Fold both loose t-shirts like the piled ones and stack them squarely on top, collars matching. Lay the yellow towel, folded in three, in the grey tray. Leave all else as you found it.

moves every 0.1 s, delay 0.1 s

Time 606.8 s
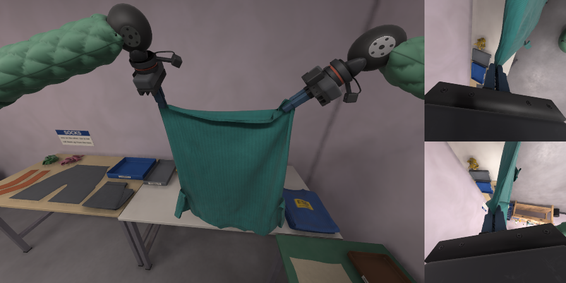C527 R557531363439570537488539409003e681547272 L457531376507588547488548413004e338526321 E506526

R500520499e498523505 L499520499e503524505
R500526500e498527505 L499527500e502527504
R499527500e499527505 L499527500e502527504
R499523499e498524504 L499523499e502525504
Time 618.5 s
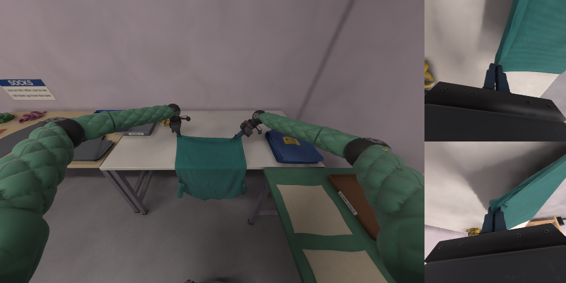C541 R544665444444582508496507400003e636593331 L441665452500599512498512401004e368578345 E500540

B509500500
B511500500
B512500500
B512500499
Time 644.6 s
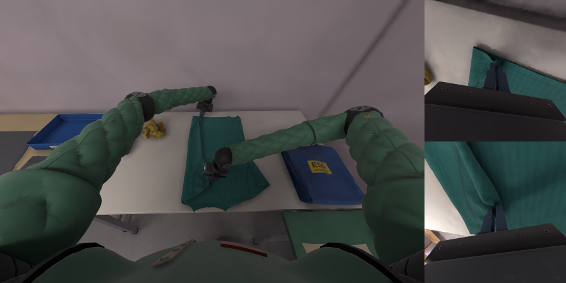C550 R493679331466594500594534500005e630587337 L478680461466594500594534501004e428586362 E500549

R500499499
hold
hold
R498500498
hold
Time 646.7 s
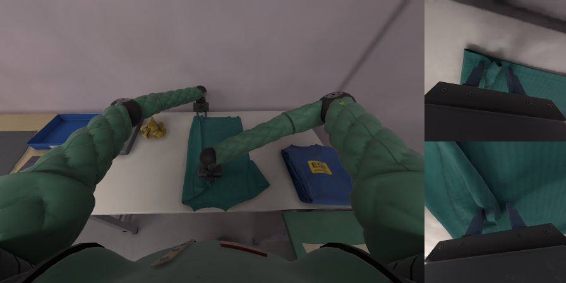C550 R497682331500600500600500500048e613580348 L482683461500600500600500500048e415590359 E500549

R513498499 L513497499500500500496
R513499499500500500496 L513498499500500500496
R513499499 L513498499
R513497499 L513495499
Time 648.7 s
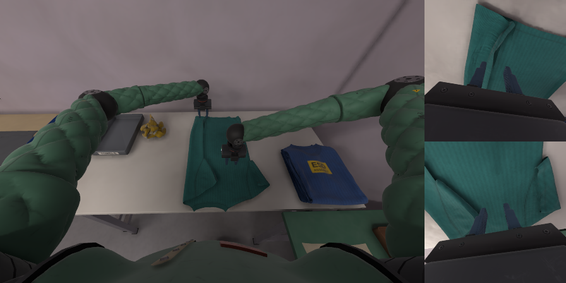C550 R529661352499600500600501500037e644558332 L482661434500600501600500500039e386579354 E500549

R535489536500500499496 L480488450e463495483
R534489536 L479489448e464497482
R534489534 L479488449e467498482
R534488534 L479488450e468498481
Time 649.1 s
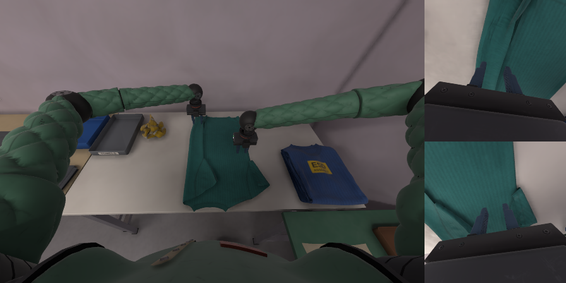C550 R542657365500600500600500500033e653553324 L474658416500600501600500500039e368576346 E500549

R533489536 L483489450e472498482
R521495536 L500494454e487501491
R509499537 L519499459e503506501
R503503537 L530503462e513508508
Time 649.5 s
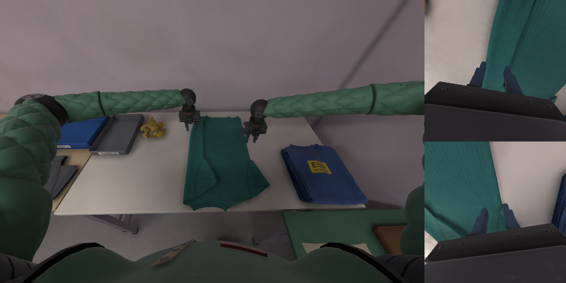C550 R553655381500600500600500500033e655552323 L471655398500600500600500500039e361575342 E500549

R502502537 L531503463e515508509
R502502536 L531501461e516509509
R501500535 L530501460e517510509
R501501535 L530501461e519510510
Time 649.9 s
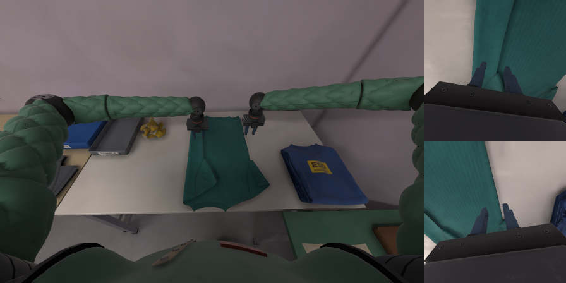C550 R555657398500600499600500500033e649553327 L485656379500600500600500500039e366578344 E500549

R501501536 L530501462e521510511
R501501536 L529502463e521512510
R502501536 L530503463e522513510
R501501536 L530502462e525511511
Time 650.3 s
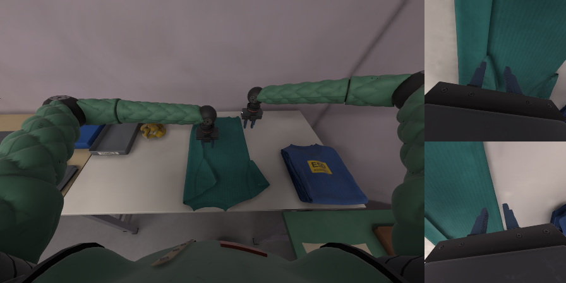C550 R556657412500600499600500500033e642554333 L496657366500600500600500500039e374581348 E500549

R502502536 L530502462e526512511
R501501536 L530501462e527514510
R502500536 L529501463e528512510
R501500536 L530501462
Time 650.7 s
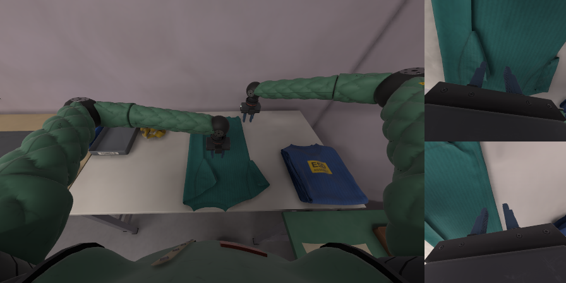C550 R557659427500600499600500500033e634557339 L508659350500600500600500500039e386586353 E500549

R501502534 L530502464
R499504527 L535505473500500499500
R495506521 L540507482
R495508517 L542508489e545511509
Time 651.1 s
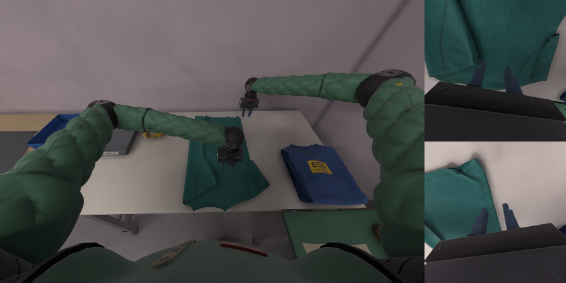C550 R558660440500600499600500500033e627561344 L522660337500600500600500500039e402592356 E500549

R494508517 L543508489
R495508516 L542508489
R494507516 L542508489
R495507516e471513513 L541507490
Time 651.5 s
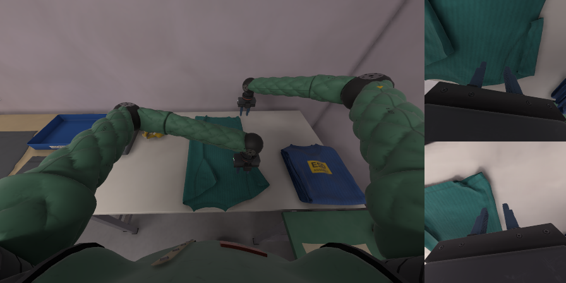C550 R555665449500600500600500500033e619565347 L542665332500600500600500500039e421597358 E500549

R494507516 L542508489
R494507517 L542508488e545510499
R494511516 L542510489e544511497
R496522512 L537520494e537514494
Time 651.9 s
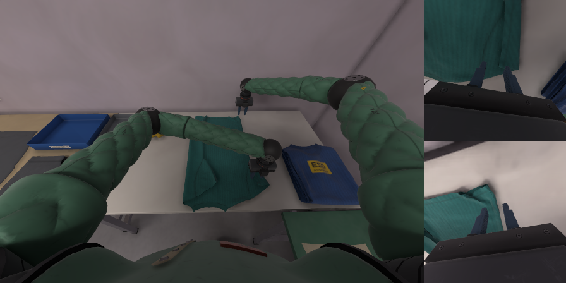C550 R553669456500600499600500500033e611568351 L560669328500600500600500500039e439600358 E500549

R496532507 L530530497
R498525502 L516523499
L505509499
hold
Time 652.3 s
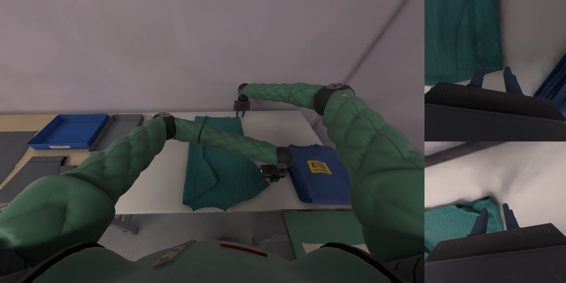C550 R552680458500600499600500500033e605575352 L568678327500600500600500500039e447606355 E500549

hold
hold
hold
L499499501
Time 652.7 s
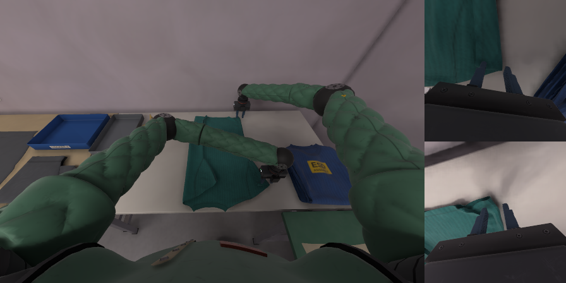C550 R553679458500600500600500500033e606575353 L568678327500600500600500500039e447606355 E500549

R499498499
L498499500
hold
hold
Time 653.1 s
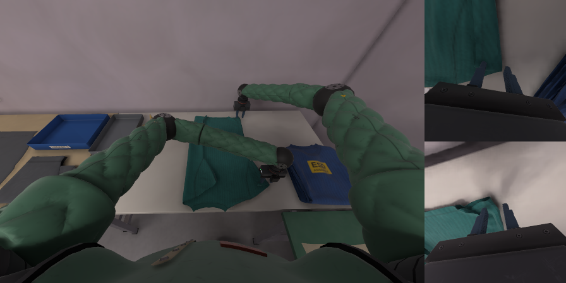C550 R553679458500600500600500500033e606575352 L568678327500600500600500500039e447606355 E500549

hold
R498505503500501503500 L497506501500500504500
R496512506500501506500 L495513504500500507500
R497511504 L496511503
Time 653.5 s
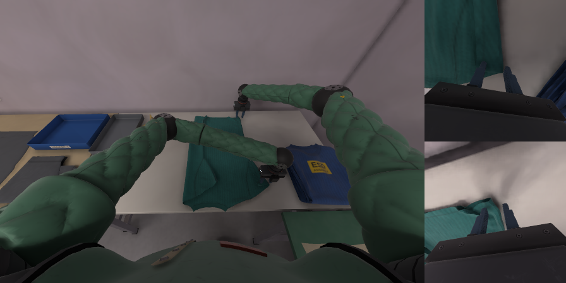C550 R552682460496600500600504499033e604578353 L567681329495600500600505500039e449606355 E500549

hold
hold
hold
hold
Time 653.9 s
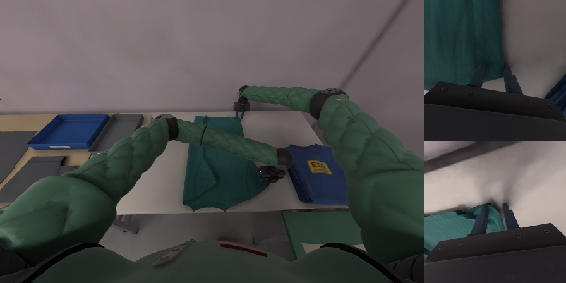C550 R552683460494600500600506499033e604579352 L567682329494600500600506500039e449606354 E500549

hold
hold
R499499499
R499500499 L499500499
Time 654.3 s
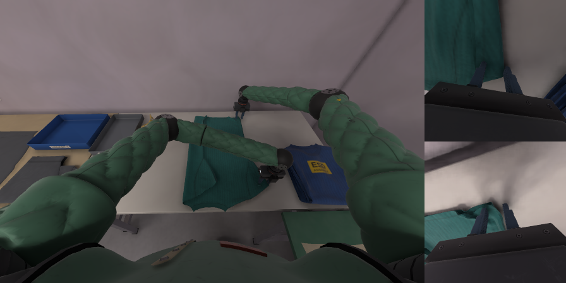C550 R552683460494600500600506499033e604579352 L567683329494600500600506500039e449606355 E500549

R499501498 L499501499
R499501498 L499502499
R499501499 L499502499
R499502499 L499502499
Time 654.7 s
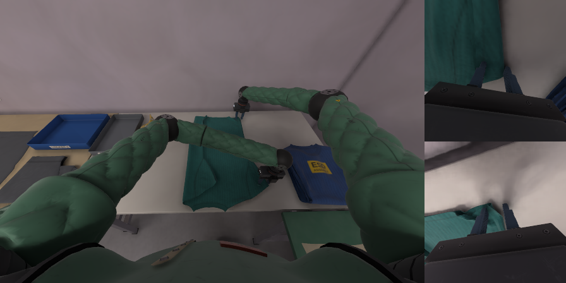C550 R552684460494600500600506499033e603580352 L567684329494600500600506500039e449607354 E500549

R499502498 L499502499
hold
hold
hold
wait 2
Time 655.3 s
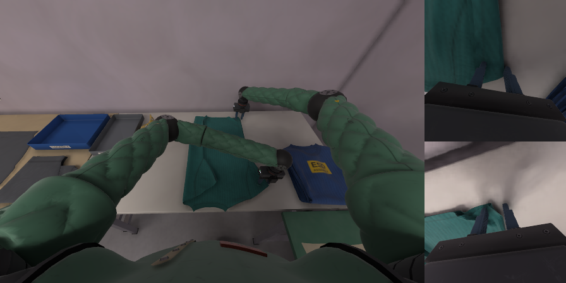C550 R552684461494600500600506499033e603580353 L567684329494600500600506500039e449607355 E500549

R499502498500500500495 L498501499500500501494
R498502498 L497501499
R497502498500500500490 L497501499500500500490
R497502498 L496501500
R497501498500500500494 L496501500501500500494
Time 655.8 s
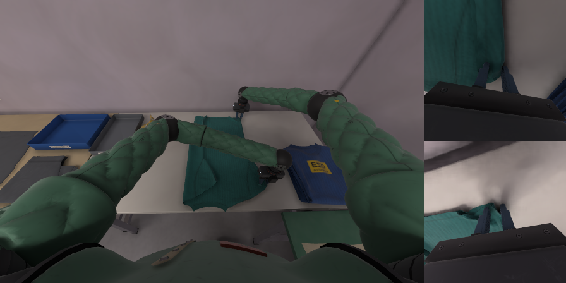C550 R551684461494600500600506499023e603580353 L566684329494600500600506500027e448607355 E500549

R497501498 L495501500
R497502498500500499496 L496501499500500500494
R497502498 L496501499
R497501498500500500496 L496501499500500500494
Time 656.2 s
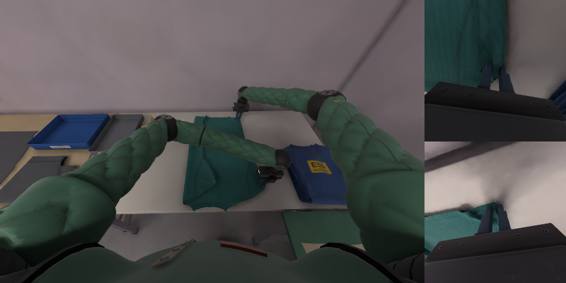C550 R550684461494600500600506499013e602580353 L565684329494600500600506500016e447607355 E500549

R498501498 L496501499
R498502498500500500497 L496501499500500500497
R497502498 L496501499
R497501498 L496501499
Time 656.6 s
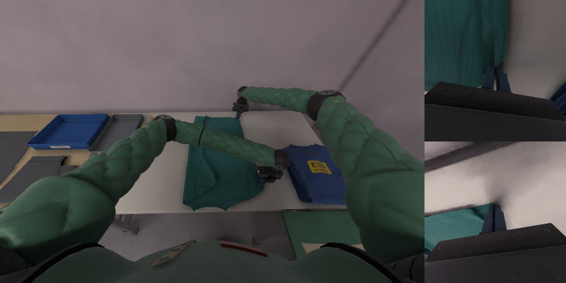C550 R549684461494600501600506499003e602580353 L564684329494600500600506500007e446607355 E500549

R497501498 L496501500
R497502498 L496501500
hold
hold
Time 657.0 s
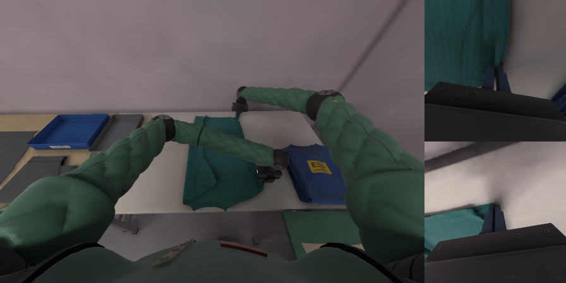C550 R548684461494600500600506500003e602580353 L563684329494600500600506500007e446607355 E500549

R500501498
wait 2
R497495497499500497500 L494490499501500498500
R494489497499499494500 L489479499501500496500
R491484498500499493500 L484472499501500495500
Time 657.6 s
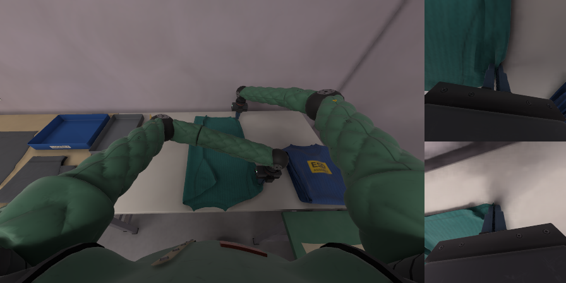C550 R547682460499600499600501500002e600579353 L560679329497600501600503500006e442606355 E500549

R490482499501500493500 L481470498500500495500
R489482498500500493500 L480471497500500495500e471489504
R488484498500500493500 L478474498500500496500
R487485498500500493500 L476476499500500496500
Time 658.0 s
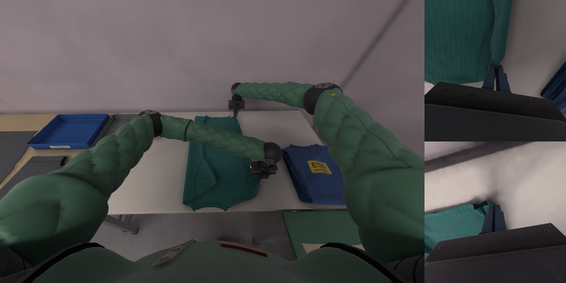C550 R543675460508600500600492500002e597574356 L552667329504600501600496500006e431601357 E500549

R486487498500500493500 L473478498500500495500
R484488498500500493500 L470480498500500495500
R484489499500500493500e467500507 L469483498500500495500
R483491498500500493500e465500507 L469486498500500495500
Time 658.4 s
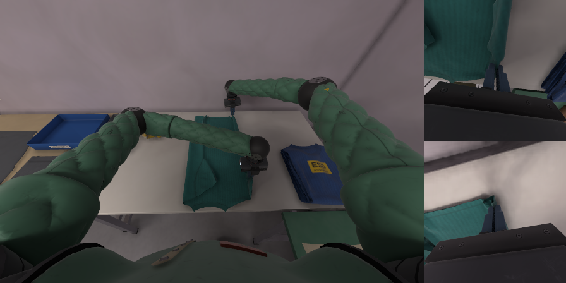C550 R537671460518598499598482501002e590570358 L540660328512599501599488500006e415599357 E500549

R482492498501500494500 L467489498500500495500e456494492
R482494498500500494500 L467492498500500496500
R483495499500500493500 L466495498500500496500
R482498498500500493500 L466498498500500495500
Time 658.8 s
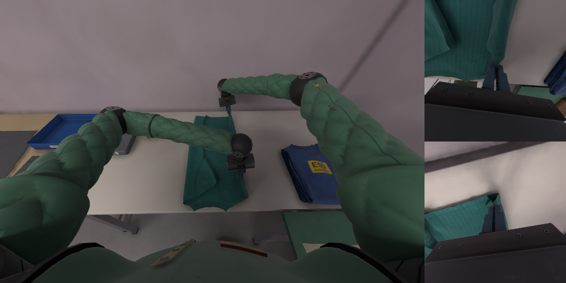C550 R531670460526597499597474500002e581568360 L529657328517598501598483500006e397596353 E500549

R483499498500500493500 L466501499500500495500
R483501498501500493500 L468505498500500495500e455502479
R483502498501500493500 L470508498500500496500e457501479
R486504498500500494500 L471512498500500496500e459503477
